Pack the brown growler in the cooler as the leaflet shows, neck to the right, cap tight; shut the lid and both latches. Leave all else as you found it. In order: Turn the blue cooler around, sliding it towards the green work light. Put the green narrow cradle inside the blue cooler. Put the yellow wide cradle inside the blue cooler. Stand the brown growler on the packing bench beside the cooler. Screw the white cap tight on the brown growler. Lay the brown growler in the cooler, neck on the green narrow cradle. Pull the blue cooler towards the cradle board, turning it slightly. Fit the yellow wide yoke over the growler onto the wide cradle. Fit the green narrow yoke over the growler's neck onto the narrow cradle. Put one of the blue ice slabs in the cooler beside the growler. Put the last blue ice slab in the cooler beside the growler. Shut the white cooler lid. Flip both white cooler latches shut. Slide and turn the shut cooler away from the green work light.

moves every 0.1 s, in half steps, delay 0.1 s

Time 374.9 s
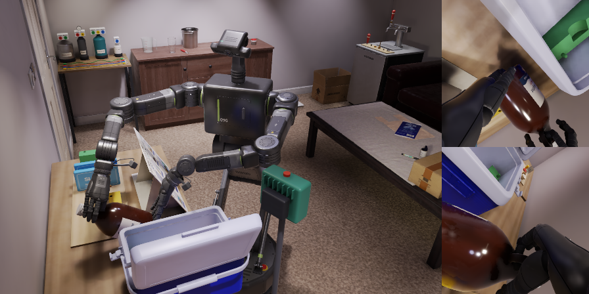C530 R391714510468594496520502402056t516490623i518529594m504593625r487594622l472595607e397660614 L427713520406513470487401497029t555396575i527356596m504347603r482355597l460377585e545670546

R538502503500498498500i502500498 L471434499500498510500
R541502502501498496500i502503500 L469432499500498508500
R543502502501496496500i502505501 L470432497500498508500
R545502501503494497500i502505501 L469434499498498508500r500521518
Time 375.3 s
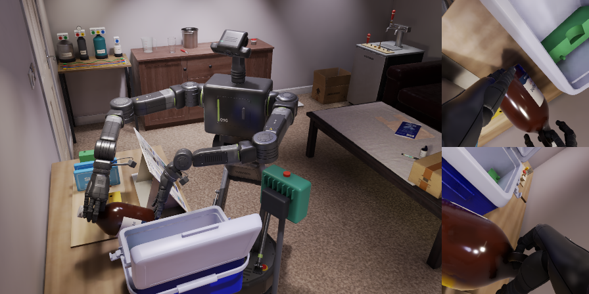C530 R391714510470595496521502402058t516490623i520534598m504593625r487594622l472595607e397660614 L428710519407523469478403494030t555396575i527355595m504346601r482354596l460377585e542666546

R547502501504494493500i501502498 L467436498498498508500
R547502501504496491500i500495493 L467436498500498510500i500525521r500521519
R547502503502496490500i499493491 L466440498500498510500m499512512
R549500504502494492500i499493491 L468444496497500514500i500526522r500522519
